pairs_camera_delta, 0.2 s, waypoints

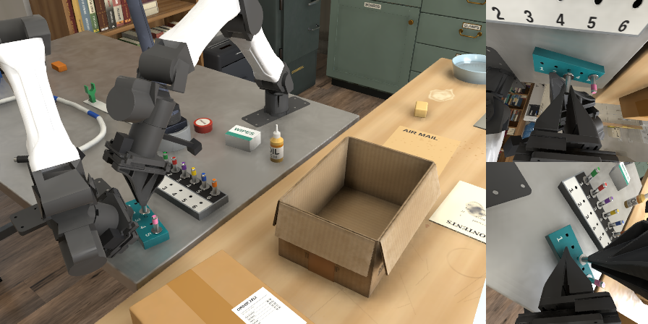R -219 91 914, 43 24 87, 74 -65 -19, 0. L -186 68 890, -38 91 18, 63 40 -67, 9. Camera 599, -3 -84 -55

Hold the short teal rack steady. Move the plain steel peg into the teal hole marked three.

R: position x=+0 y=+0 z=+0 rotation rx=-0.1 ry=+0.0 rz=+0.0 | L: position x=+1 y=+2 z=+3 rotation rx=+0.1 ry=+0.0 rz=-0.1 grip=-9
